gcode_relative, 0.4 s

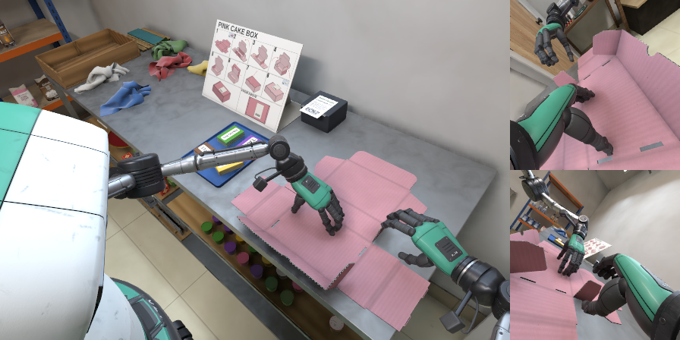R 580 -162 880, 18 65 -74, 19 71 68, 62, tips 15 9 124, 21 85 125, 4 86 125, -12 86 122, -28 88 110. L 545 33 814, 2 -3 -100, -10 99 -3, 96, tips 15 13 123, 21 -104 125, 3 -105 124, -13 -107 122, -28 -105 102. Base. Camera 136 -258 1510, 45 55 -71, 70 -70 -10

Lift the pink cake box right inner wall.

T1 G91 G1 X-51.4 Y-66.5 Z-19.6 A0.0 B0.4 C3.4 S61.9
